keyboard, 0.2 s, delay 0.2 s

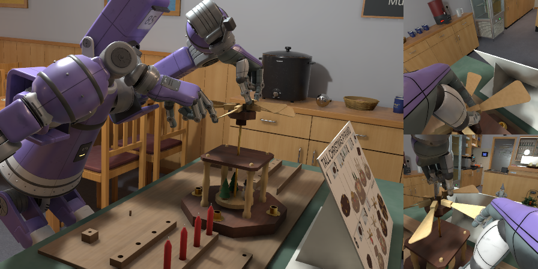R -6 207 935, 32 83 45, 94 -22 -25, 59, tips 15 -4 124, 15 97 125, 6 43 75, -10 41 66. L 132 160 1002, 17 95 -24, -81 -1 -59, 1, tips 16 -35 124, 16 -58 126, 7 -44 67, -10 -42 59. Base. Camera 485, 2 25 97, 100 -6 0

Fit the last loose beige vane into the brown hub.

L> f5 x1
